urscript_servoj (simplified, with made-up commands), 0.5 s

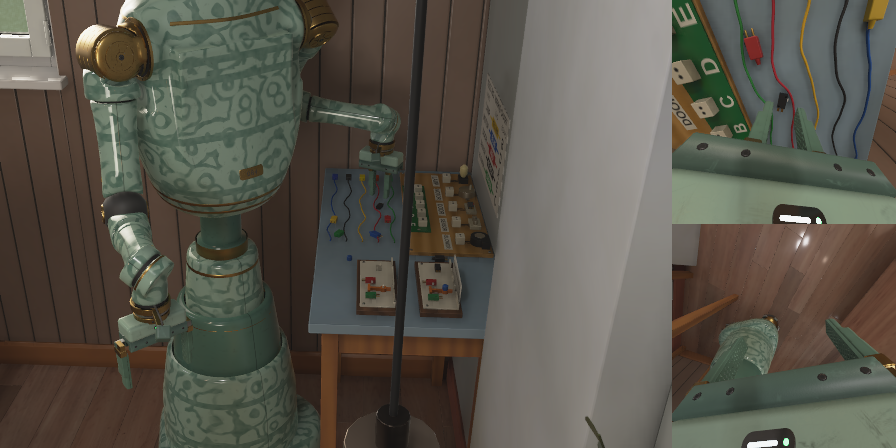R joints 9 4 17 94 138 126 119, 371 -360 62, 0 0 -100, 0 -100 0, 110. L joints -41 2 50 113 64 -101 102, 28 485 47, 0 0 -100, -91 -42 0, 31. Torso joints 463. Base. Camera 1459 -831 972, -69 56 -47, 62 78 2
right: servoj([0.1494, 0.0748, 0.3002, 1.6367, 2.4085, 2.1957, 2.0683])
right: rq_move(0)
left: servoj([-0.7116, 0.0365, 0.8756, 1.9649, 1.1246, -1.7642, 1.7820])
left: rq_move(184)
set_torso([0.463])
set_base([0.000, 0.000, 0.0000])

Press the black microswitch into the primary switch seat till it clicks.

right: servoj([0.1495, 0.0746, 0.2993, 1.6371, 2.4075, 2.1964, 2.0688])
left: servoj([-0.6580, 0.0300, 0.8350, 1.8349, 1.0198, -1.6367, 1.6936])
set_base([0.000, 0.000, 0.0002])
